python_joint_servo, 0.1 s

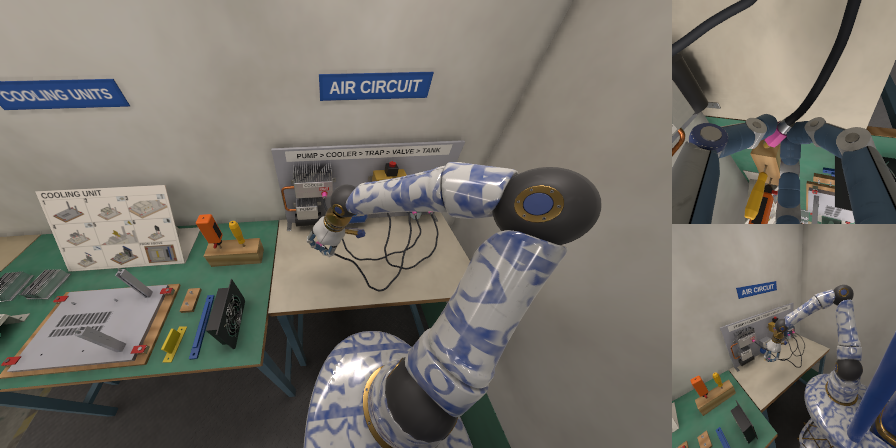R joints 53 33 82 123 -41 37 -94, 467 150 173, 25 26 -93, -82 57 -6, 8, tips 0 -15 146, 7 8 142, -4 9 142. Torso joints 560. Base. Camera 20 144 736, 69 -6 -72, -9 -100 0
arm.servo_j([0.918, 0.568, 1.429, 2.145, -0.717, 0.651, -1.636])
arm.gripper.move(0.008)
arm.move_thumb(0.000, -0.015, 0.146)
arm.move_index(0.007, 0.008, 0.142)
arm.move_middle(-0.004, 0.009, 0.142)
torso.move(0.560)
base.move(0.000, 0.000, 0.000)

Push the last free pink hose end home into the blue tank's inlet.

arm.servo_j([1.019, 0.537, 1.457, 2.092, -0.663, 0.704, -1.616])
arm.gripper.move(0.023)
arm.move_thumb(0.000, 0.014, 0.127)
arm.move_index(-0.018, -0.011, 0.119)
arm.move_middle(0.020, -0.012, 0.118)
